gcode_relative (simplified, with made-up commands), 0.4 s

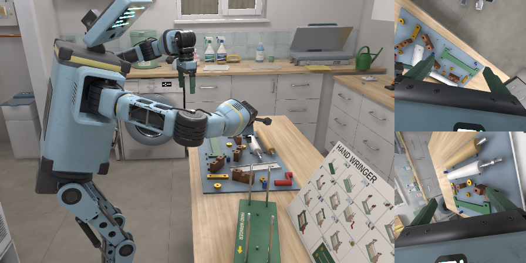R 631 -263 173, 50 61 -61, -25 -57 -78, 110. L 426 -74 336, 1 0 -100, 0 100 0, 110. Base. Camera -117 -1323 689, 39 84 -38, 90 -43 -1

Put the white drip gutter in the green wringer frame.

T1 G91 G1 X3.0 Y-23.8 Z-33.5 A-20.5 B4.0 C4.0 S110.0
